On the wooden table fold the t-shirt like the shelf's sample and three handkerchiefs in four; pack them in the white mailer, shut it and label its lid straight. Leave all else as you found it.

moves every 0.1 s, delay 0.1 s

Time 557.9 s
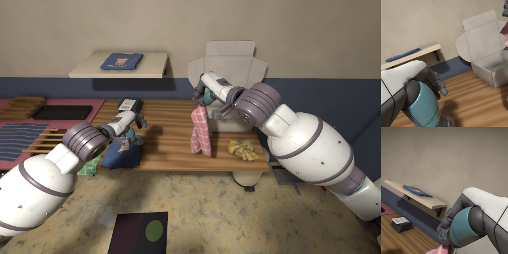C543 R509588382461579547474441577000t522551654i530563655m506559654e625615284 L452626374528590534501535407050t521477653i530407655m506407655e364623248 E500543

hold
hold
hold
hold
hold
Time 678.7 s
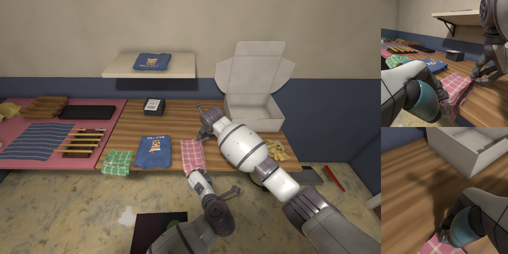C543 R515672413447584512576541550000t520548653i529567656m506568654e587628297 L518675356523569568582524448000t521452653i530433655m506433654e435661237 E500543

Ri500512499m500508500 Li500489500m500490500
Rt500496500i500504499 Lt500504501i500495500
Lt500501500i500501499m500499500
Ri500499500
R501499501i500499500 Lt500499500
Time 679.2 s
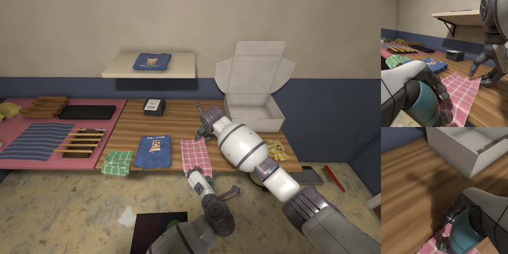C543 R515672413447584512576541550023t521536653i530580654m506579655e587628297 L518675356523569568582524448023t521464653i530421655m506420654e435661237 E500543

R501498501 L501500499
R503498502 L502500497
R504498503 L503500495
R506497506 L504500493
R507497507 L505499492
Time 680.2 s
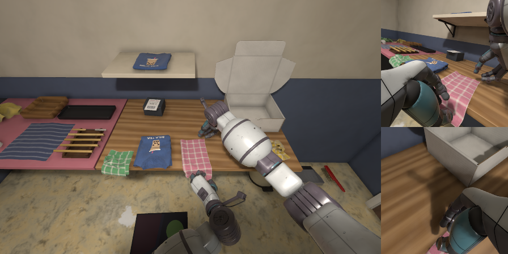C543 R521668419447584512576541550022t521537653i530579654m506579655e588625300 L521673349523569568582524448022t521463653i530421654m506421654e437662233 E500543

R505482502 L501488491
R502488501 L500493495
hold
hold
hold
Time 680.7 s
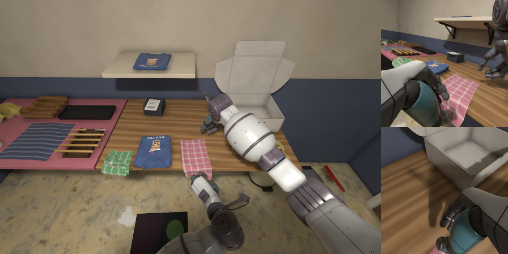C543 R523662420447584512576541550022t521537653i530579654m506579655e589623301 L521670346523570568582524448022t521463653i530421654m506421654e437662232 E500543

hold
R503497498503498501500t500499500i500501500m500501500 L499499499502499500500t500501500i500499500m500499500
R506493495507496503500t500496500i500504500m500504500 L498499498504499500500t500504500i500496500m500496500
R510489491511494504500t500492500i500507500m500508500e528507480 L496500496507498501500t500508500i500492500m500492500
R512485489514492504500t500490500i500510500m500510500 L494500495510498501500t500510500i500490500m500490500
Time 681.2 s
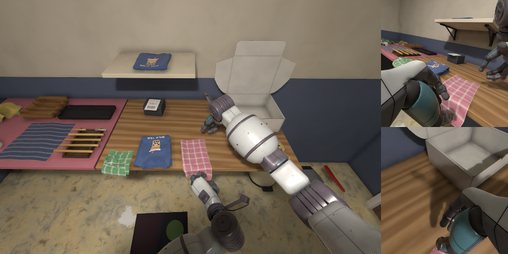C543 R524660419444582515573540555026t521535653i530581654m506581655e596625296 L521669346522567571583526450026t521465653i530419654m506418654e436662231 E500543

R513483488516491504500t500489500i500511500m500511500 L493500494511498501500t500512500i500489500m500489500
R513482488517491505500t500489500i500512500m500511500 L493500495512498501500t500512500i500489500m500489500
R512483487517492504500t500488500i500511500m500511500 L493501495512499502500t501512500i500489500m500489500
R512484486517493504500t500488500i500511500m500511500 L492501495512499502500t501512500i500489500m500489500e487498501
R512485484518493503500t500488500i500511500m500511500 L492501495512500503500t500512500i500488500m500489500
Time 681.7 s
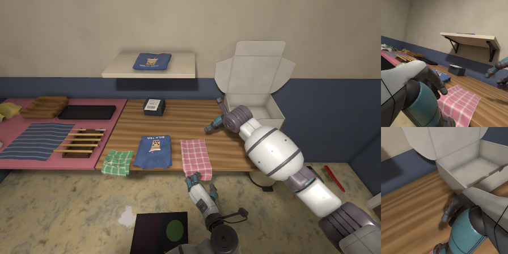C543 R530651413437572528561524575060t521518653i530598654m506598655e612629280 L517668343518552584583537459060t521482654i530402654m506402654e430661229 E500543

R511487481518493502500t500489500i500510500m500510500 L492500496512500503500t500510500i500490500m500490500
R510491476518493502500t500493500m500507500e527504460 L491500496513501504500
R508495472518493501500 L490501495513502504500
R507497469519493500500 L490502496513503505500
R506498467519494499500 L490502496513504506500
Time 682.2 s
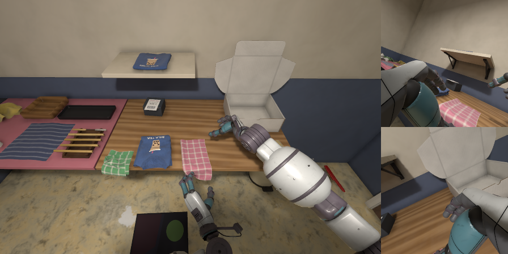C543 R535645402431560541551499586083t521506653i530610654m506610655e624632260 L512668341517532593580551467083t521494654i530390655m506390654e422660230 E500543

R506498466518495498500 L489502497513504507500
R507498467518496497500 L488503498513505508500
R506499467519496496500 L488504499512506508500e477492513
R505502467519496495500 L487504500511506508500
R502505467518496495500 L487504500511507509500
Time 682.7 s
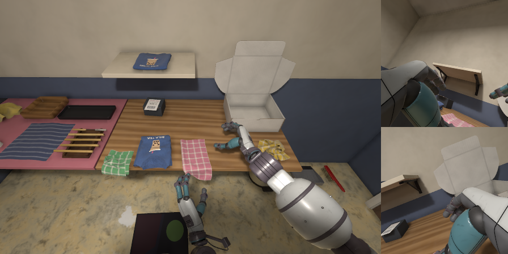C543 R538643385431549553542467585084t521506653i530610654m506610655e624640234 L506669340523513596569568474083t521494654i530390655m506390654e411656235 E500543

R498508467517496494500 L487503500511508510500
R495513466517496493500 L486503499510509511500
R493516467517496493500 L486503500509509511500
R493518467517497493500 L486503501508509511500
R493518467518497492500 L487503501507510511500
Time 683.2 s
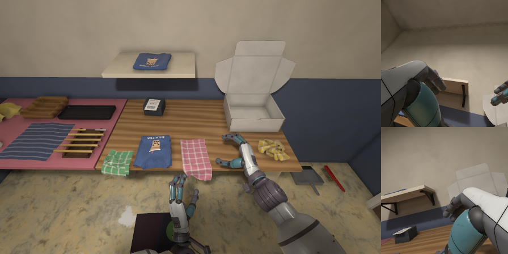C543 R537647368432540562530438572084t521506653i530610654m506610655e607651209 L500670340535501594551583479083t521494654i530390655m506390654e398650241 E500543

R492519466517497492500e445517457 L488504503506510512500e473482517
R492520468517497492500e445513463 L489505505505510512500
R491523473517498492500e448511474 L491505508505511513500
R490526479517498492500e454509485 L492506508504511513500
R487531486516497491500e464508497 L493507509502510513500
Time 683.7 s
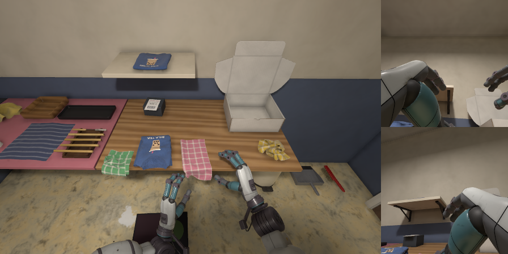C543 R533657352435529570516415550084t521506653i530610654m506610655e580657192 L495672342552502586527594481083t521494654i530390655m506390654e385640250 E500543

R486534490516497491500e480506508 L493507511502509514500
R486537493516497491500e495504516 L495510511501509514500
R486538495517497492500e503504522 L497513511501509514500
R485541500517498494500e506504533 L501521512504506511500
R485544505516499496500e507505542 L503528512508504507500
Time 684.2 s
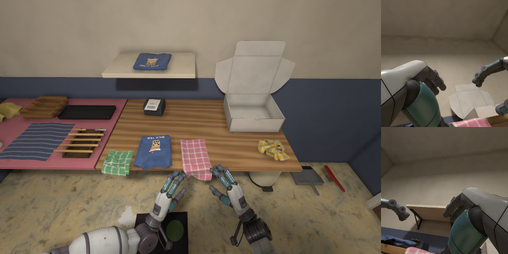C543 R526674348436517575500402522084t521506653i530610654m506610655e575660200 L492678347563513577501599483083t521494654i530390655m506390654e379633258 E500543

R488539509513499498500e506504544 L506528510510502503500
R492531509509499499500e504503538 L505523509509501501500
R496517506505500499500e503501523 L504513504505500500500
L502504501
hold
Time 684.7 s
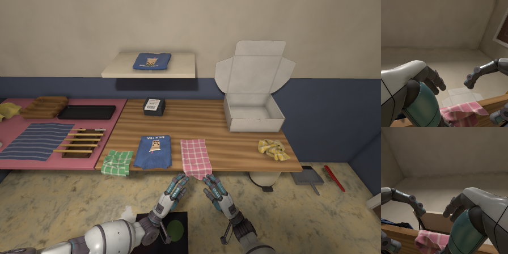C543 R521688350436504577497400503084t521506653i530610654m506610655e576661215 L495688350564505576497600497083t521494654i530390655m506390654e389638262 E500543

hold
R498500505t500498500i500502500m500502500 L501500505t500502500i500498500m500498500
R497500511499499500500t500495500i500506500m500505500e505499512 L502500511t500506500i500494500m500494500
R495500517t500494500i500506500m500506500e509498519 L504499517
R494501520e505499522 L506500520
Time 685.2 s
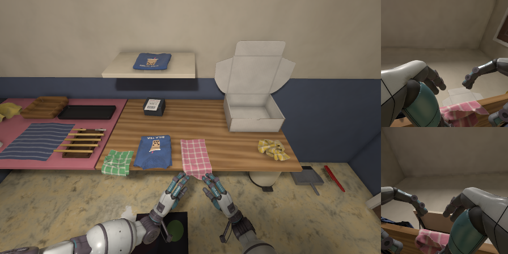C543 R520688353435505576497400504087t521504653i530612655m506612655e577661217 L496688353564505577497600496087t521496654i530388655m506388654e391638264 E500543

R493500522 L507500522
R493499523 L505500523499499500500
R494499523 L504499523
R495500523 L504500523
R497501523 L503500523
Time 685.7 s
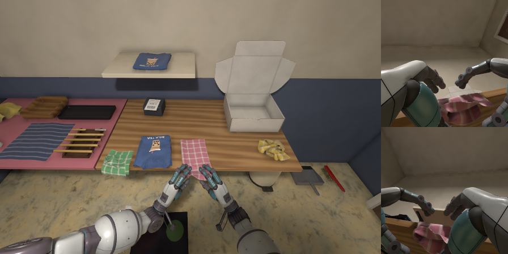C543 R517688365435505576497400504096t521499653i530616655m506616655e576661232 L499688365564505577497600496095t521500653i530385655m506384654e398639270 E500543

R498500523 L501500522
R499500519 L501500519e510497513
R499500513 L499501514
R500500507 L500500507
R500500502
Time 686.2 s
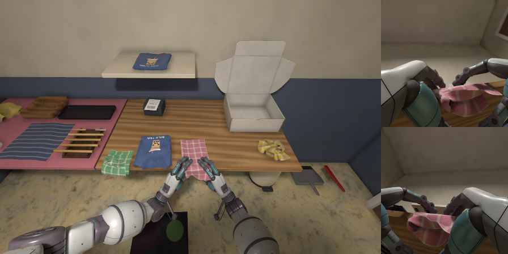C543 R516688375435505576497400504096t521499653i530616655m506616655e574660240 L499688375564505577497600496095t521500653i530385655m506384654e403638275 E500543

hold
hold
R500498500t500501500i500498500m500498500 L500498500i500502500m500502500
R500495500t500504500i500494500m500495500 L500495500t500496500i500506500m500506500
R500492500t500508500i500491500m500492500 L500492499501500500500t500492500i500509500m500509500
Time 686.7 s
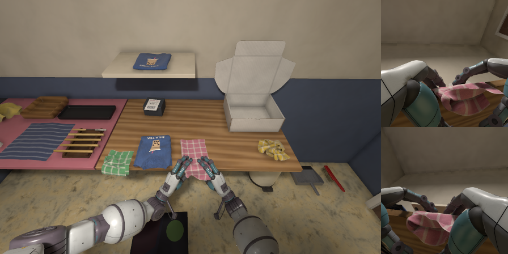C543 R516688375435506576497400505095t521500653i530615654m506615655e574660240 L499688375563506577497600495094t521500653i530385655m506385654e402638275 E500543

R500491499t500510500i500489500m500490500 L501491498t500489500i500511500m500511500
R500491497501500500500t500511500i500489500m500489500 L501491497t500489500i500511500m500511500
R501492494t500510500i500495500m500490500 L500491495t500490500i500505500m500505500
R501493492t500508500i500495500m500495500 L500492493t500492500i500505500m500505500
R500493492t500502500i500497500m500496500 L500493492t500498500
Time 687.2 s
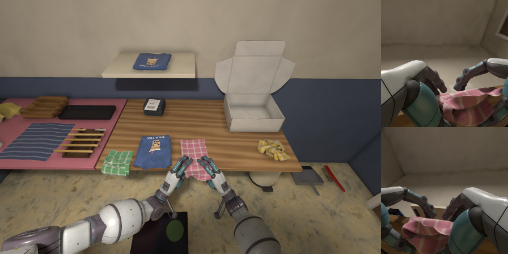C543 R516683373435505576497400504067t521514653i530601655m506601655e576660236 L499683373563505577496600496066t522486654i530399655m506399654e398637274 E500543

R500494491500500500500t500502500 L500495491t500498500
R500497490 L500498490t500498500i500503500
R500498489t500506500i500496500m500497500 L500499489t500500499i500501500
R500498490t500502500i500499500m500500499 L500498489t500499500i500502500m500501500
R500497490m500501500 L500496490i500499500
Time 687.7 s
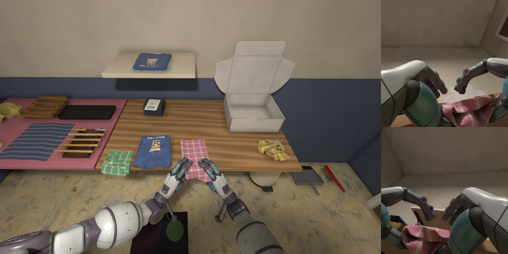C543 R516681368435505576497400504058t521519653i530597655m506597655e578660230 L499681368563505577496600496060t522483653i530403655m506401654e394637270 E500543

R500496490i500502500 L500496491
R500495491t500499500 L500495491e493497499
R500495490 L500495490
R500494491 L500493491
R501493492 L500493492
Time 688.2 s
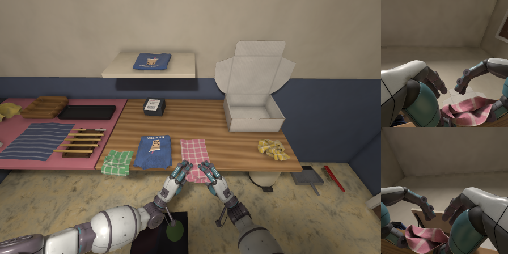C543 R516679363435505576497400504060t521518653i530598655m506598655e580660224 L499679363563505577496600496060t522482653i530402655m506402654e390635268 E500543

R501493492 L500493492
R500493491 L500494491
R500493491 L500493491
R500494491 L500493491
R500494491 L500494491
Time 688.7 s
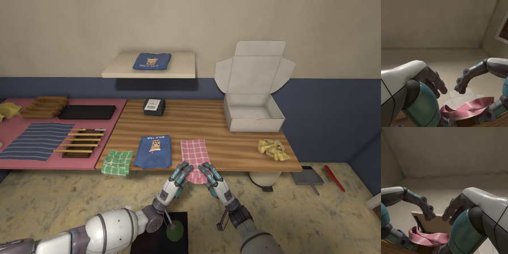C543 R516675359435505576496400504060t521518653i530598655m506598655e582660218 L499675359563505577497600496060t522482653i530402655m506402654e386634266 E500543

R500494492 L500495491
R500495493 L500495493
R500497495 L501496495
R500498497
hold
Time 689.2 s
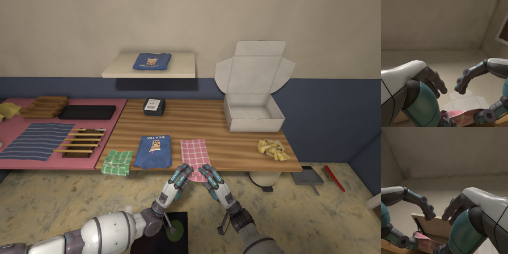C543 R516673355435505576497400504060t521518653i530598655m506598655e583660215 L499672355563505577497600496060t522482653i530402655m506402654e384634264 E500543

hold
hold
hold
hold
R500502502 L500502502500501500500
R500503505 L500503505
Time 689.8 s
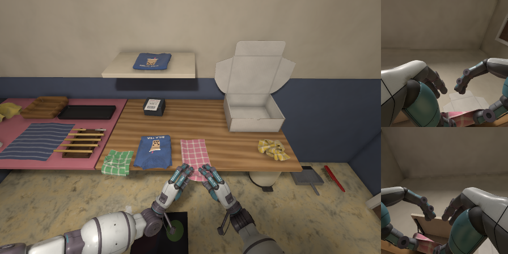C543 R516673355435505576497400504060t521518653i530598655m506598655e583660215 L499673355564505577497600496060t522482653i530402655m506402654e384634264 E500543

R500505509 L499505508
R500506511 L500505511
R500505512 L500504512
R500501513 L500502513500500499500
R500500511 L499500511e504498508
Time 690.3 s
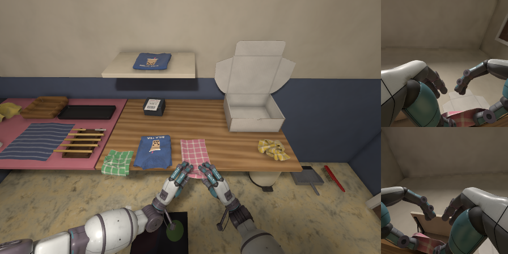C543 R516675361435505576497400504060t521518653i530598655m506598655e581660221 L499675361564504576497600496060t522482653i530402655m506402654e388635267 E500543

R499500507 L500500507
R500499504 L500499504
hold
hold
hold
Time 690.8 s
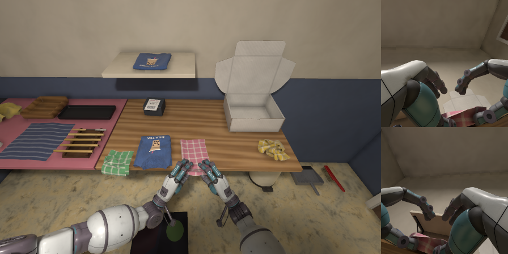C543 R516675363435505576497400504060t521518653i530598655m506598655e581660223 L499675363564504576498600496060t522482653i530402655m506402654e388634269 E500543

R499501500t500502500i500498500m500498500 L500502500500500501500t500498500i500502500m500501500
R499502500t500506500i500495500m500494500 L501503500t500495500i500505500m500505500
R499503500t500509500i500491500m500491500 L501503500t500491500i500508500m500508500
R500503500t500511500i500490500m500489500 L500503500t500489500i500510500m500511500
R500503500t500511500i500489500m500489500 L500503500t500489500i500511500m500511500
R500503500t499511500i500489500m500489500 L500503500t500489500i500512500m500511500
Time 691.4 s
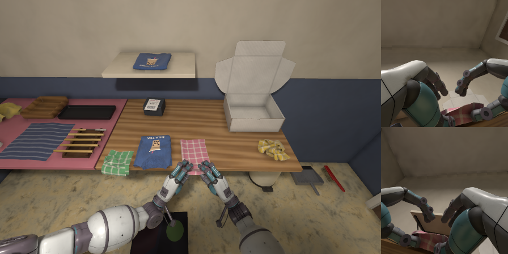C543 R516676363435505576497400504044t522526654i530590655m506590655e581660223 L499676363564505576497600496045t522474654i530409655m506409654e389635269 E500543

R500503500t499511500i500488500m500489500 L500503500t500489500i500512500m500511500
Rt499509500i500495500m500494500 L500503500t500500499i500501500m500501500
R500503500t500504500i500495500m500495500 L500503500t500495498i500504499m500502499
R500503500t500501499m500498499 Lt499499500i500502500m500502500
R500503500t500505498i500494499m500497499 L499503500i500505500m500504500
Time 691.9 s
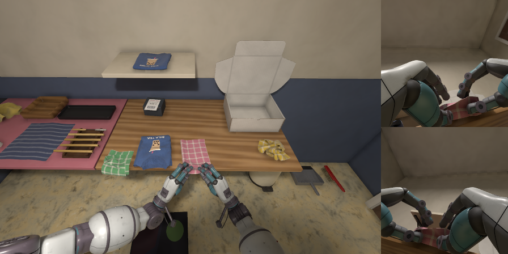C543 R516677363435505576497400504016t522540654i530577655m506576655e580660224 L499677363564505576497600496022t522463652i530422654m506420654e390635269 E500543

R500503500t500501500i500499500m500499500 L500503500t500498501m500504501
R500503500t500504499i500498499m500499500 L500503500t500498500m500501500
R500503500t500506499i500497499m500498500 L500503500t501492498i500505499m500502499
R500502500t500499500i500501500m500501500 L500503500t500499500i499500500m500501500
R500503500m500501500 L500503499t500496499i500502499m500502500
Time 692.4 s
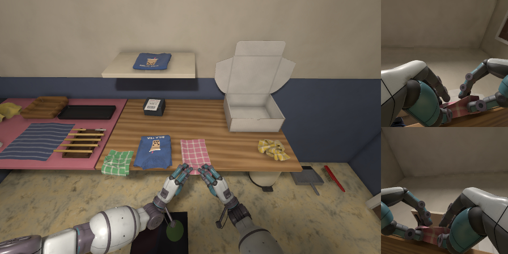C543 R516679363435505576497400504009t522544652i530573654m506574654e580660224 L499679363564505576497600496014t522460653i530426654m506424654e391636269 E500543

R500503500 L500503500t499502501i500497501m500500501
R500503500 L500503500
hold
hold
hold
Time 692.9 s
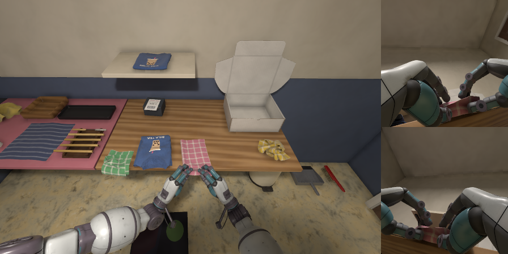C543 R516680363435505576497400504013t522541653i530574654m506575654e579660225 L499680363564505576497600496014t521459653i530425655m506425655e391636269 E500543

R500500499 L500500498
R500500497 L500500497
R500500495 L500500495
R500500494 L500500494
R501501493 L500501493
R501501493 L500501493
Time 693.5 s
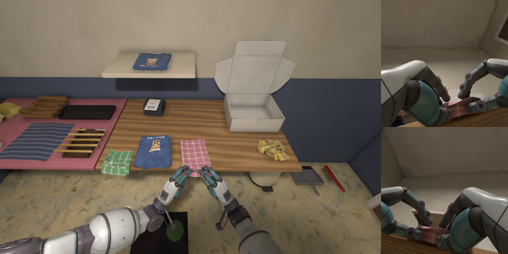C543 R516680361435505576497400504013t522541653i530574654m506575654e580660222 L499680361564505577497600496014t521459653i530425655m506425655e390636267 E500543

R500500493 L500500494
R500499494 L500499494
R500500493 L500500494
R500501493 L500501493
R500501493 L501501493
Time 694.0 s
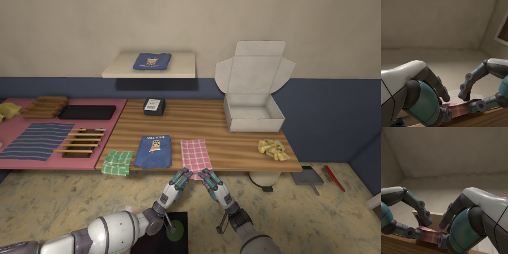C543 R516680357435505576497400504013t522541653i530574654m506575654e581660219 L499680357564505577497600496014t521459653i530425655m506425655e389637265 E500543

R500500494 L500500493e497499499
R500500495 L500500495499499500500e497498499
R500500496 L500500496
L501500498500500500500
hold
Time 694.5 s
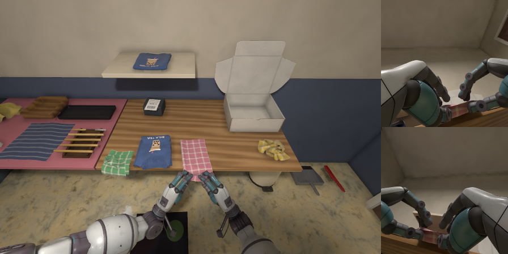C543 R516680355435505576497400504013t522541653i530574654m506575654e581660217 L499680354563506577497600496014t521459653i530425655m506425655e388636264 E500543

hold
hold
R500502499500501500500t500497500i500503500m500502500 L499502499i500499500m500499500
R500504499t500494500i500506500m500506500 L499504499t500504500i500496500m500495500
R500507498t500491500i500509500m500509500 L499506498t500507500i500492500m500492500
